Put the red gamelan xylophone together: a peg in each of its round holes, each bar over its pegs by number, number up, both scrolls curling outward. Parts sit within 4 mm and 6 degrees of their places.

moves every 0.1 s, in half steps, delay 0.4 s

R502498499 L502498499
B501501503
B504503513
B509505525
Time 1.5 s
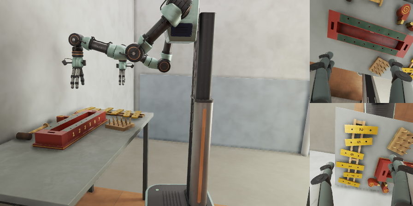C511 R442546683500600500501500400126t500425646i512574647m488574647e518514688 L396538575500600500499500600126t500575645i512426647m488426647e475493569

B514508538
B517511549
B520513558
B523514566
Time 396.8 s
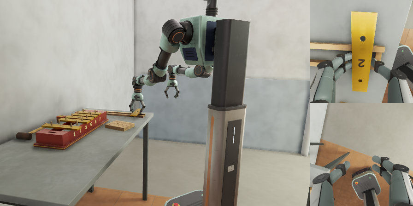C511 R537582743500599514598497518051t500465646i512533646m488533647e585522670 L469600688497600500598503479038t500528645i512473647m488473647e505527617

L481418471500520500500
L465440448500530500500
L451460427500536500500
L440480413498536499500
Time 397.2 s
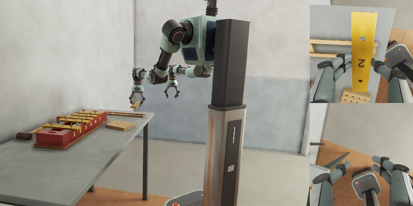C511 R537582743500599514598497518051t500465646i512533646m488533647e586522670 L468583687497600501597503476038t500528645i512473647m488473647e506529615

L438488408498534499500
L436494406500534500500
L436496408500532500500
L436494408500532500500
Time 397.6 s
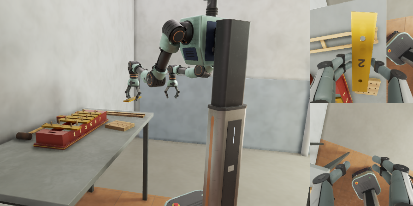C511 R537582743500599514598497518051t500465646i512533646m488533647e586522670 L458575674498600501588503453038t500528645i512473647m488473647e500533606

L436492406500532500500
L438494406500532500500
L438494408500530500500
L438494408498530499500
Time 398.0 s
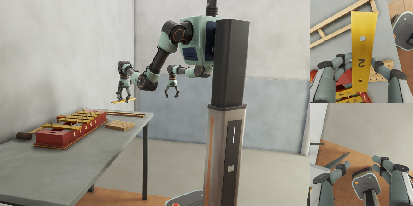C511 R537582743500599514598497518051t500465646i512533646m488533647e586522670 L444575654498600502574503433038t500528645i512473647m488473647e487536587

L436492406498532501500
L438494406499532502500
L437494404500532500500
L436492406500532500500
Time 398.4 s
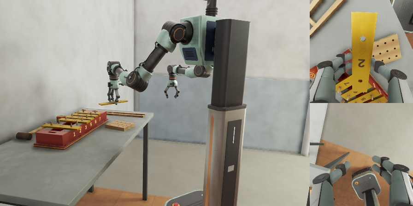C511 R537582743500599514598497518051t500465646i512533646m488533647e585522670 L430575634499600502556502417038t500528645i512473647m488473647e474530567

L436492406499532502500
L438492406499532502500
L438492406500532500500
L438492408500532500500
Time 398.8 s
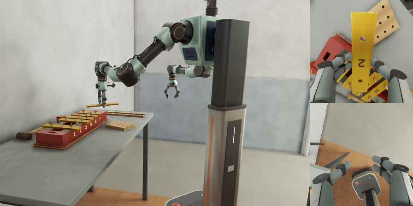C511 R537582743500599514598497518051t500465646i512533646m488533647e586522670 L415575614500600502535502406038t500528645i512473647m488473647e464518550

L436492406499532502500
L440494407499532502500
L443494410499532502500
L452496423500530500500
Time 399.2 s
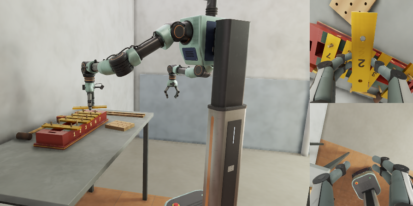C511 R537582743500599514598497518051t500465646i512533646m488533647e586522670 L401575594500600502511502401038t500528645i512473647m488473647e459505539

L460500438500528500500
L470506453499520502500
L481512465498512501500
L490516478
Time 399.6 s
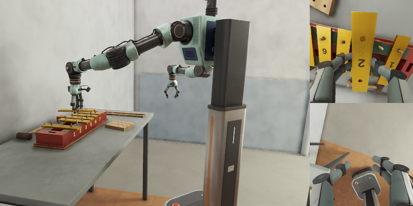C511 R537582743500599514598497518051t500465646i512533646m488533647e586522670 L388575576501600503489503401038t500528645i512473647m488473647e456500537

L496516486
L500510494
hold
L504494499
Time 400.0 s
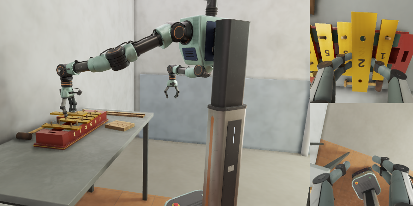C511 R537582743500599514598497518051t500465646i512533646m488533647e586522670 L382579568501600502478502402038t500528645i512473647m488473647e456502543

hold
hold
hold
hold
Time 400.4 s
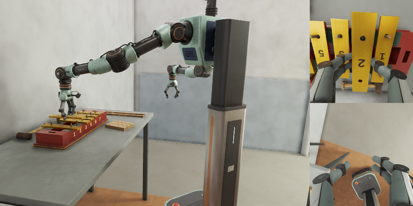C511 R537582743500599514598497518051t500465646i512533646m488533647e586522670 L381582567501600502478502402038t500528645i512473647m488473647e456503545

hold
L506490500
L508490500
hold
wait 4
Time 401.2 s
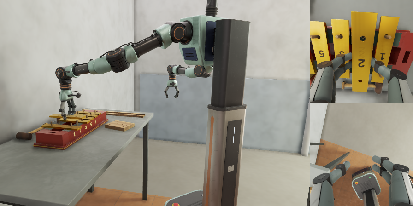C511 R537582743500599514598497518051t500465646i512533646m488533647e586522670 L382581568501600502478502402038t500528645i512473647m488473647e456503544

hold
L505494497501500502500
L507498498
L507502498503500505500
L507504498
L505504497501500504500
L504502499
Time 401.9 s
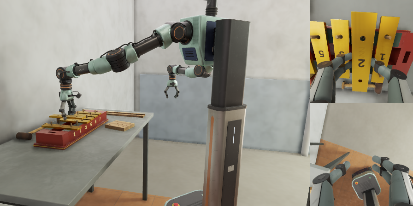C511 R537582743500599514598497518051t500465646i512533646m488533647e586522670 L382582567500600502478502402038t500528645i512473647m488473647e456503543

L504502499
L504504499
L504504499
L504502499
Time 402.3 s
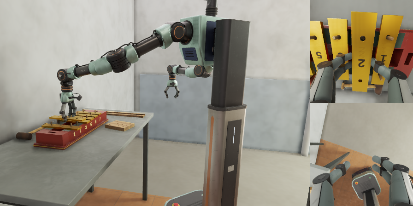C511 R537582743500599514598497518051t500465646i512533646m488533647e586522670 L382584567497600503478503402038t500528645i512473647m488473647e457504541

L504502499
L504504499
L504504499
L504502499
